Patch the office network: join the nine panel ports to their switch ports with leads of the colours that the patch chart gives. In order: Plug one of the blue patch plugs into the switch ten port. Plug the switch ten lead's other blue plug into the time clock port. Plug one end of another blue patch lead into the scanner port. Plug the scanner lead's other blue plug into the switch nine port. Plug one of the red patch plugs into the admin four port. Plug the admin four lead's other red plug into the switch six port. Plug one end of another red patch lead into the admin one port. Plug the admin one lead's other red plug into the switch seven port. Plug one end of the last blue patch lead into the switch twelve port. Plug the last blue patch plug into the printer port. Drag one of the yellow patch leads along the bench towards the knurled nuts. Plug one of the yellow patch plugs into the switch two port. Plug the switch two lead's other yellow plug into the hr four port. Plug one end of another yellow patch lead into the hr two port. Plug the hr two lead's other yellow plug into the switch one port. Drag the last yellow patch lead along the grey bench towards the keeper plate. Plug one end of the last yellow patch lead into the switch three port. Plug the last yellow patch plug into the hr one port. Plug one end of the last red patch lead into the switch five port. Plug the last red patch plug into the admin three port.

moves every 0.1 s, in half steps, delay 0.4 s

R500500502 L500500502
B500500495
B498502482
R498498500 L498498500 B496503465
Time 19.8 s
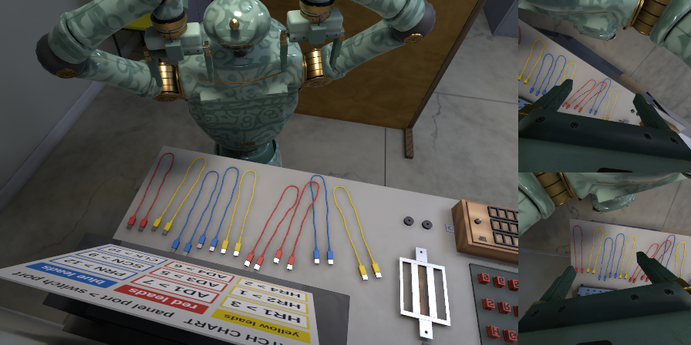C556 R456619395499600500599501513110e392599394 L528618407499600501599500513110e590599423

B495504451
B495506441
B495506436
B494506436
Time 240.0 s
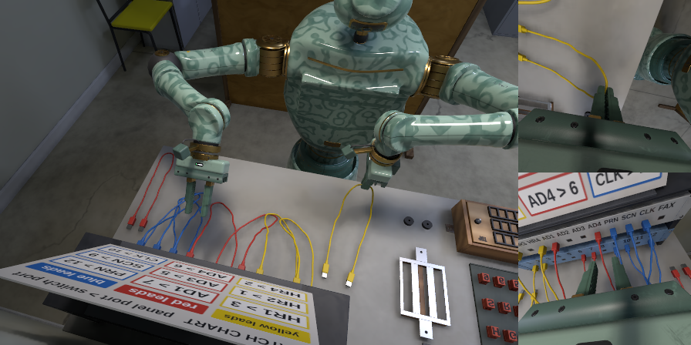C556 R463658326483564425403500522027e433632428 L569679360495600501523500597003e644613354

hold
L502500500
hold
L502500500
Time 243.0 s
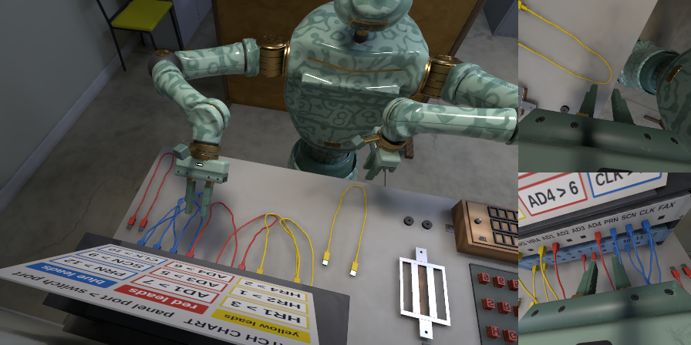C556 R463658326483564425403500522027e433632428 L574678369488599500500500600026e652615355

L506484474494464510500e521502510
L506484472494464510500
L506484472494466510500
L508482473494466510500
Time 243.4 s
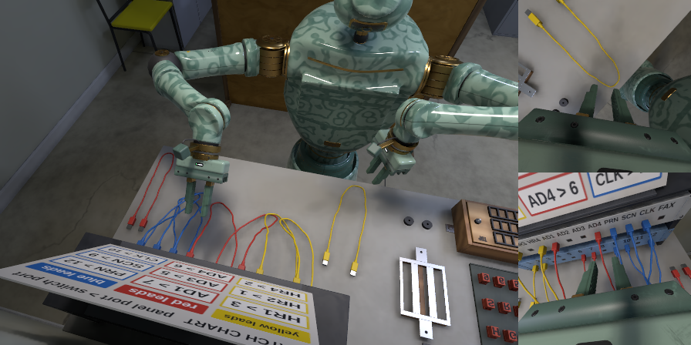C556 R463658326483564425403500522027e433632428 L575675363480598495473499596026e658615358

L508482473494464510500
L508484472492464508500
L508484472492464508500
L510484471492466508500
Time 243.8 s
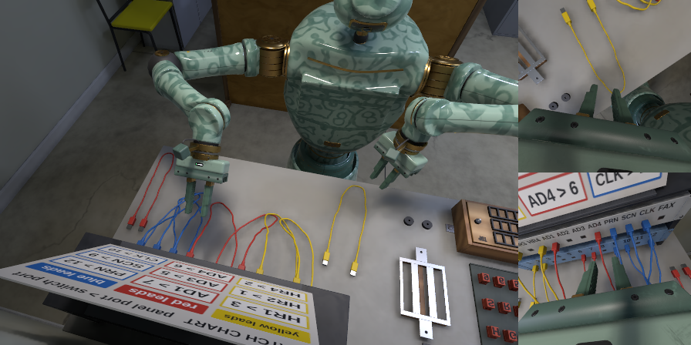C556 R463658326483564425403500522027e433632428 L576672357476596486448500585026e662615360

L510482471491466506500
L510482473491464504500
L510482473491464504500
L510484473489466505500
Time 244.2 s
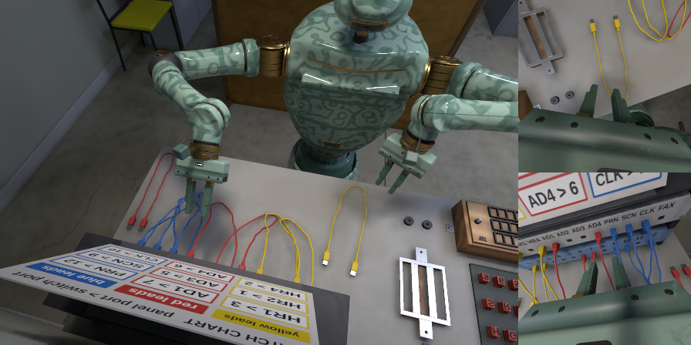C556 R463658326483564425403500522027e433632428 L578668351475593474427499568026e665615362

L510484473489468505500
L509484477491470504500
L507488484494478501500
L506492488496486501500e492488502
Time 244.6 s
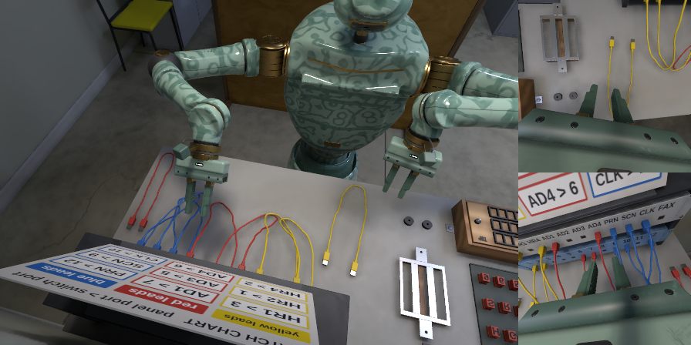C556 R463658326483564425403500522027e433632428 L580664344480590462411500546026e664613362

Le497488505
L500498500498498500500
L500500502
hold
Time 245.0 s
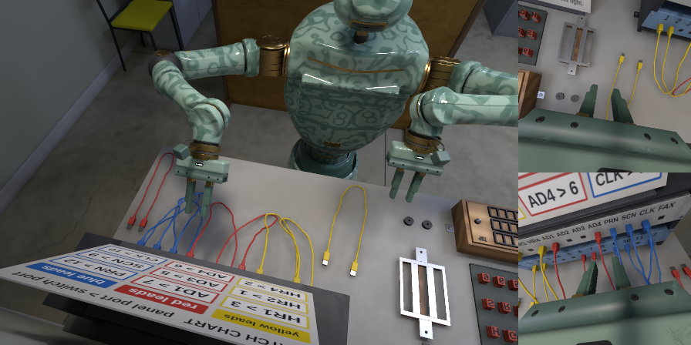C556 R463658326483564425403500522027e433632428 L582661339487587453403500525026e662611362

hold
hold
hold
L499500504502502500500
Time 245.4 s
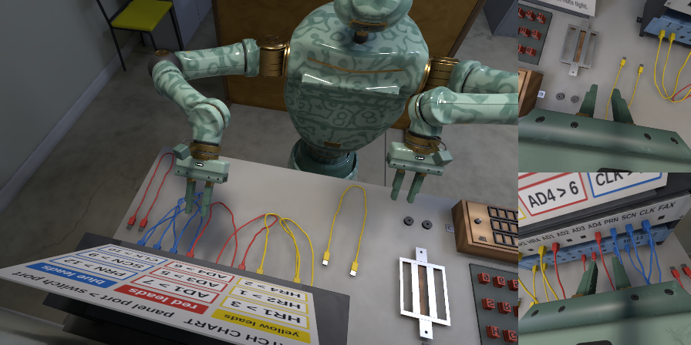C556 R463658326483564425403500522027e433632428 L582661338488586451403499522026e662609363

L496504509506506499500
L491506512508510500500
L486508518511514504500e504502501
L483510524515518505500e505500503
L478510530518522506500e508506500
L473510535523526509500e508512498
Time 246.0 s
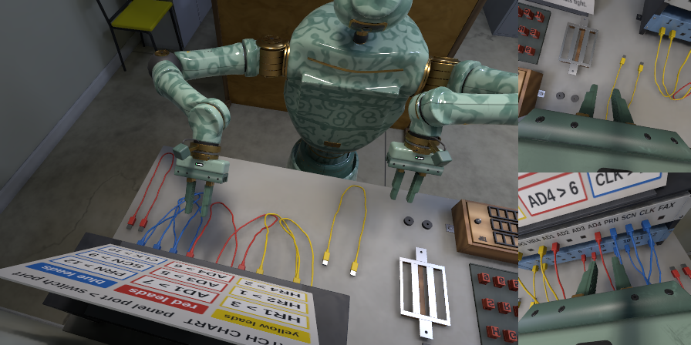C556 R463657326483564425403500522027e433632428 L582662339488588453403499524026e662609363

L468506540524528513500e506508501
L461500544525530519500e509506502
L456492549526532525500e511510502
L452484550526532531500e511512502
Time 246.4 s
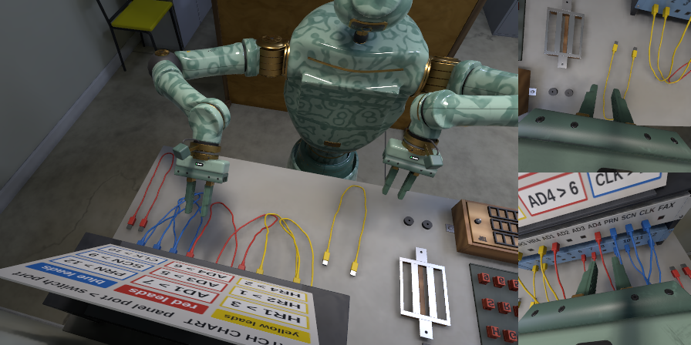C556 R463657326483564425403500522027e433632428 L578664344479591465407493537026e662610363

L449472547527530537500e511512502
L446458541526526543500e511514502
L443442536522522550500e515516503
L444428523519516555500e513520501
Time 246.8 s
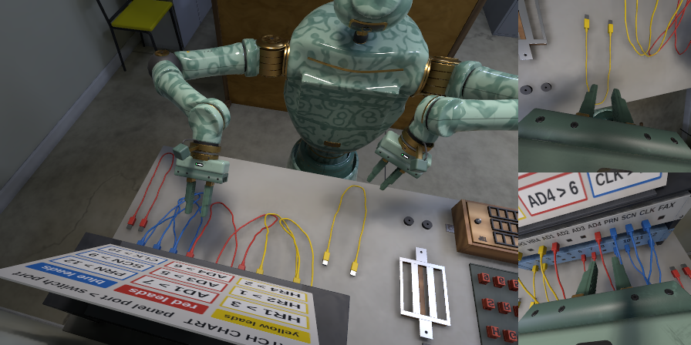C556 R463657326483564425403500522027e433632428 L570664353462592489420473553026e664612363

L446416506518508560500e511518502
L449406485516498562500e511516502
L459400462512486563500e513514505
L472398439510476561500e513518505
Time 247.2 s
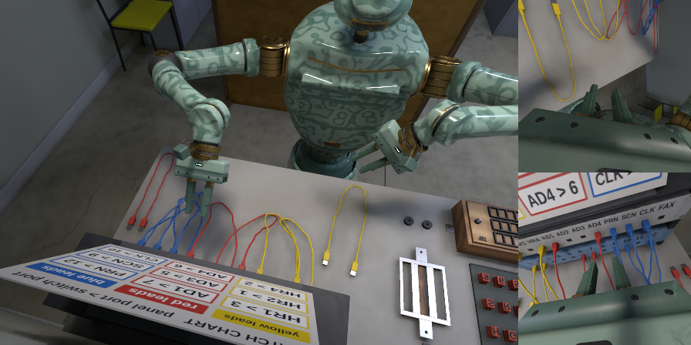C556 R463658326483564425403500522027e433632428 L558655362435575515445441559026e666614363

Re500500500 L485404415507466558500e515520503
L500414393505456550500e515520503
Re500496500 L519430377505448542500e513518505
L537452366507442531500
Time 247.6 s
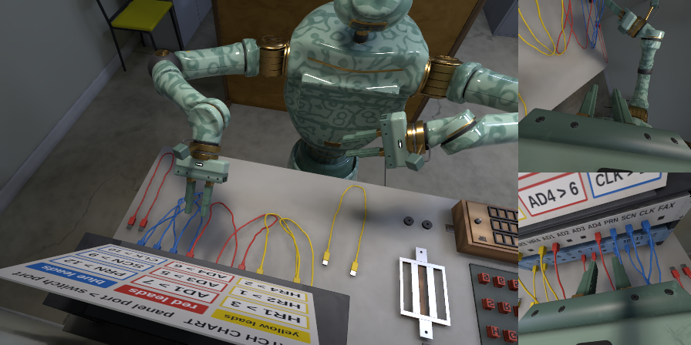C556 R463657326483564425403500522027e433632428 L547635359410538520476417551026e668617364

Re500500500 L550476361507438521500e513516505
L561492371500438508500e509516504
L565514391493438489500e507512503
L566534411489442472500e509508504
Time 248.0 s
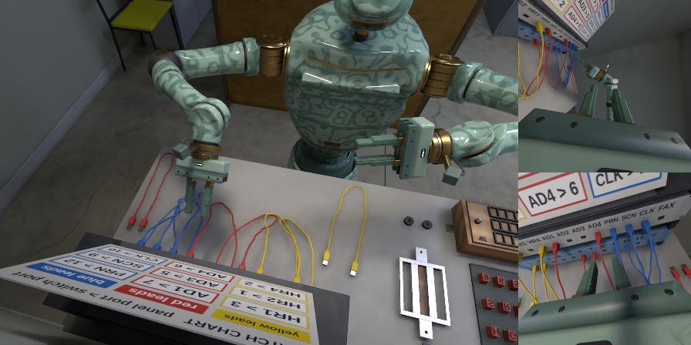C556 R463657326483564425403500522027e433632428 L547617337400502490494410542026e671620364

L566550430491450459500e504510501
L566562446497460449500e504508501
L565570462502468444500e505502503
L563574481507478439500e505502503
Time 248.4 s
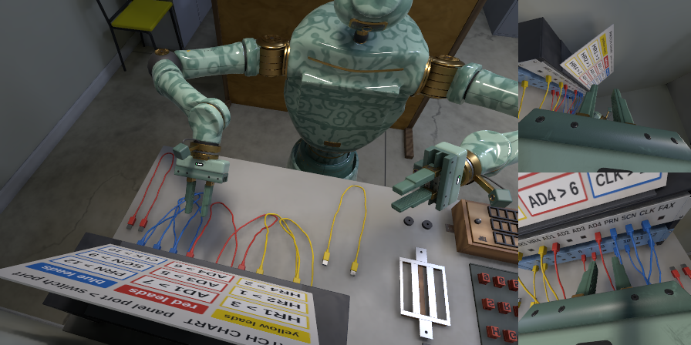C556 R463657326483564425403500522027e433632428 L559616309415497447480409537026e673623365

L559578497510488438500e505502503
L555576508514496437500e502500502
L552570519515502441500e502502502
L545562527516508445500e502500502
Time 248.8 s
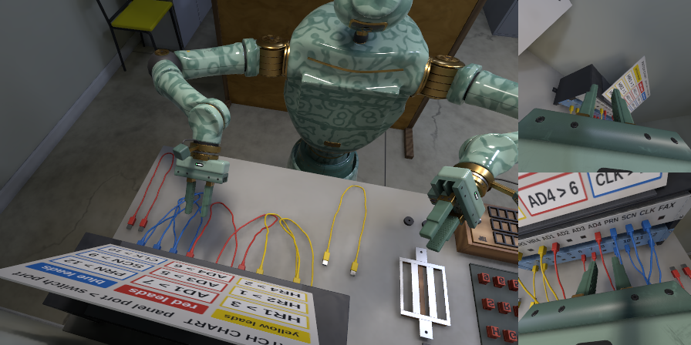C556 R463657326483564425403500522027e433632428 L573629296438522424439426528026e675624366

L540554532517514449500e500500500
L534548533516516455500e500500500
L530540532516518462500e500500500
L525530529515518468500e500500500
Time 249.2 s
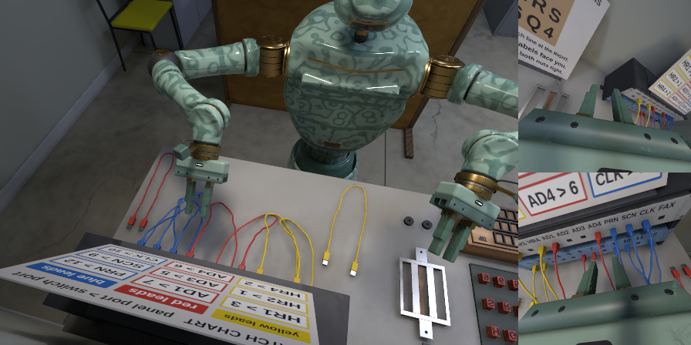C556 R463658326483564425403500522027e433632428 L586646298458553426411458520026e676625367

L522522526513514475500e500500500
L517516521510512481500e500500500
L510512516507510486500e500504498
L506506509504506491500e500504498
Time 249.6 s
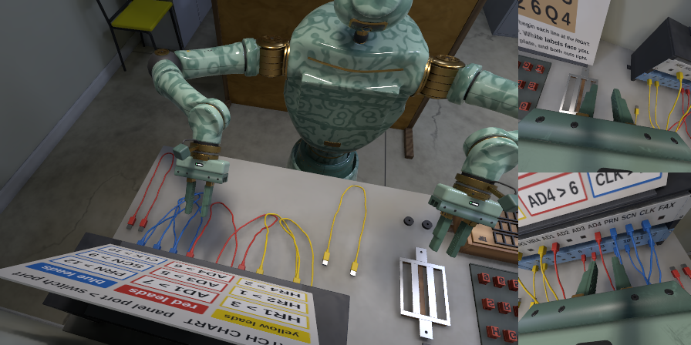C556 R463658326483564425403500522027e433632428 L593657305471573438405487529026e676626367

Le500498500
hold
hold
hold
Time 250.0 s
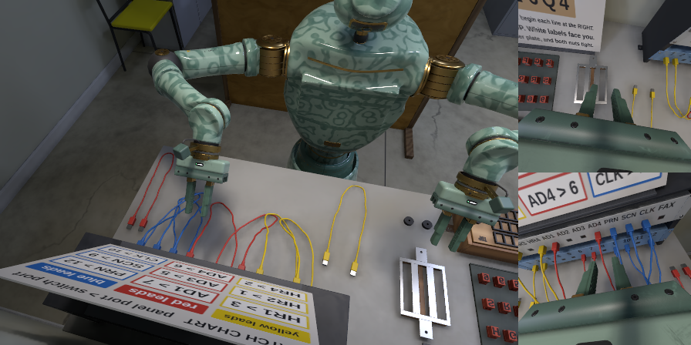C556 R463658326483564425403500522027e433632428 L597661309477581446407499538026e677626367

R527500502502502500500
R561502505504502499500
R585502505506502499500
R599502504508504498500
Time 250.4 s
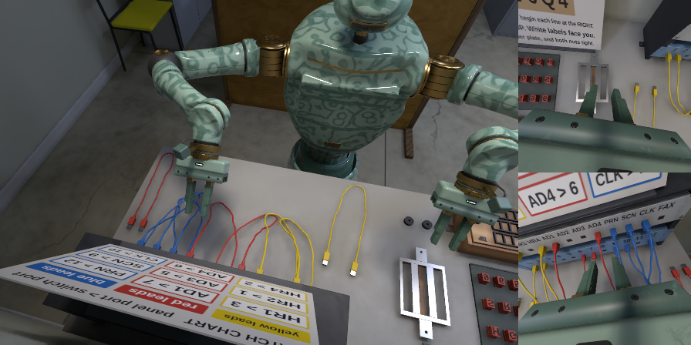C556 R463658326483564425403500522027e433632428 L597661309478582447408500539026e676626367

R604504505508504498500
R606504507508504498500
R606502506508504498500
R606502505508504498500
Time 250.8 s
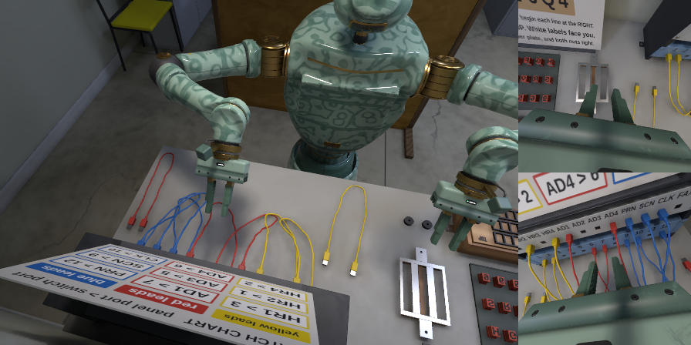C556 R477658327482567428403500524027e436630421 L597661309478582447408500539026e676626367

R606502505508502498500
R606504506508502498500
R606502506508504498500
R608502506507504496500
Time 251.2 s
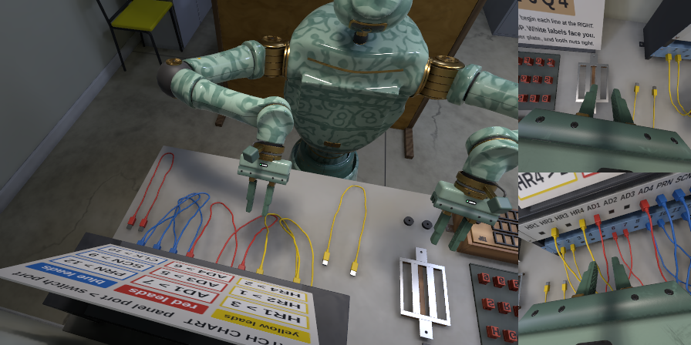C556 R500659328481571432404500527027e447623405 L597661309478582447408500539026e676626367

R606510505505504497500
R600522506504502499500
R585544503498502500500
R564568500492502502500
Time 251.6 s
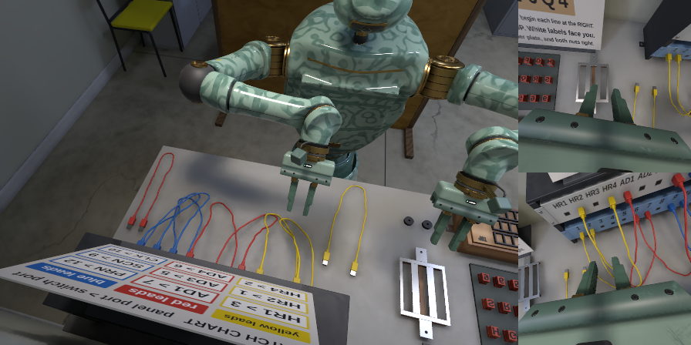C556 R524660328480575437405499530027e465615391 L597661309478582447408500539026e676626367

R536588496486500503500
R511596495483500506500
R499588496485500506500
R497570497486500503500
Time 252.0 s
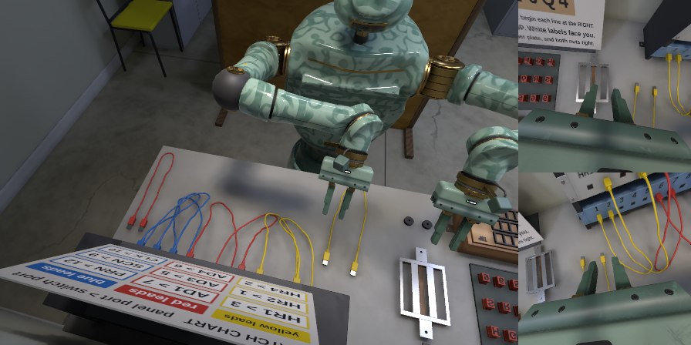C556 R545668329478575438406499533027e485613382 L598661309478582447408500539026e676626367

R498544500490498502500
R498520500
R500508500498500500500
hold
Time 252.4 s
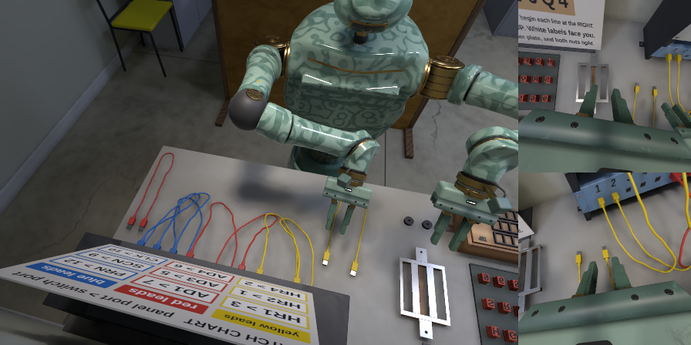C556 R547687328475567430406499533027e493623376 L597661309478582447408500539026e676626367

hold
hold
R498498502
hold
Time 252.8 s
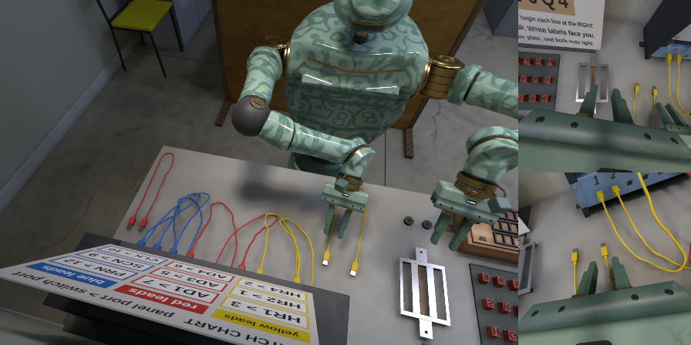C556 R547692327475564427406500533027e494628375 L597661309478582447408500539026e676626367

R498506490
R493520471500498500500
R489526461500496500500
R489524468
R490522476
R493520479
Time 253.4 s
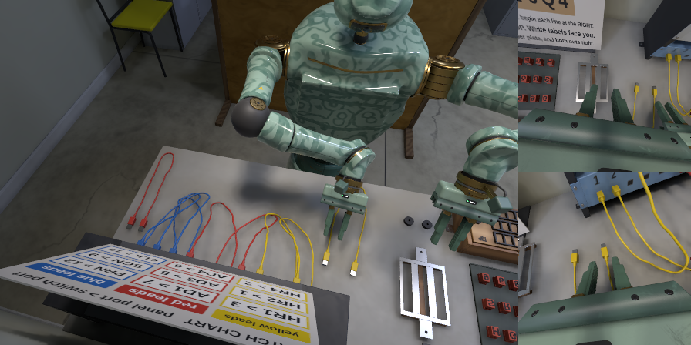C556 R547693326475564427405500533027e494628375 L598661310478582447408500539026e676626367

R494516483
R496512491
R499508494
R499506496
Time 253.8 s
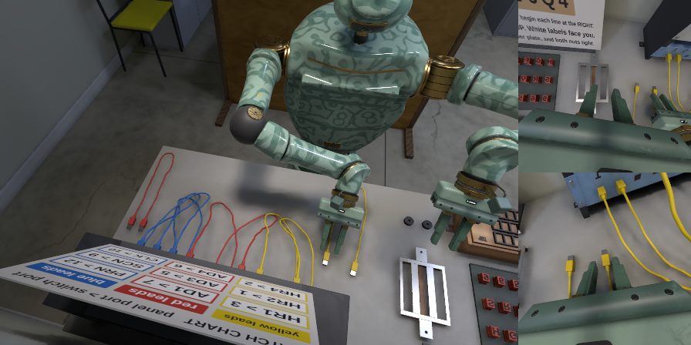C556 R545698319476564427405499531027e493634375 L598661309478582447408500539026e676626367

R500506498
hold
R500502500502500498473
hold
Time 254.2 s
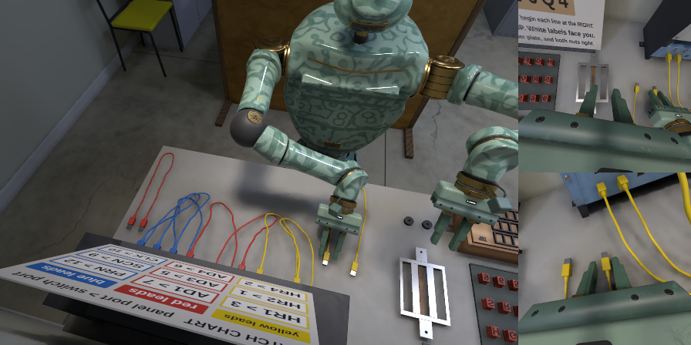C556 R544701316476564427405499531027e493637375 L598661309478582447408500539026e676626367

hold
hold
R502490510 L485500507
R506468527500498500500 L459500518498500502500
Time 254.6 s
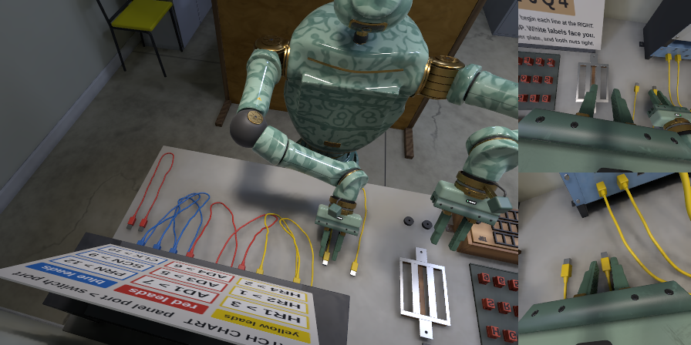C556 R544701316476564427405500531014e493637375 L597661310478582447408500539026e676626367

R501448547 L433498530
R491446570 L416498538496500501500
R479452581506504499500 L408504539494500501500
R468460583514506497500 L408516537493500504500
